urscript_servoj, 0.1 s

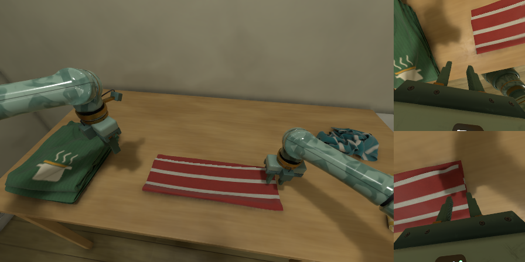R joints 56 37 -67 87 91 -102 76, 485 -224 839, 0 0 -100, 1 -100 0, 33. L joints 91 63 -92 110 117 -102 50, 440 322 996, 1 1 -100, -47 -88 -1, 36. Torso joints 369. Base. Head 8 45. Camera 136 12 1408, 70 10 -71, 14 -99 0
servoj([0.9715, 0.6484, -1.1778, 1.5220, 1.5922, -1.7887, 1.3352]) # right
rq_move(179) # right
servoj([1.5799, 1.1066, -1.6054, 1.9132, 2.0415, -1.7865, 0.8750]) # left
rq_move(171) # left
set_torso([0.369])
set_base([0.000, 0.000, 0.0000])
set_head([0.1400, 0.7871])

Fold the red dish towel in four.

servoj([0.9548, 0.6399, -1.1783, 1.5003, 1.5654, -1.7634, 1.3300]) # right
servoj([1.6096, 1.1588, -1.6111, 1.9541, 2.0815, -1.8049, 0.9742]) # left
set_base([0.000, 0.000, -0.0001])
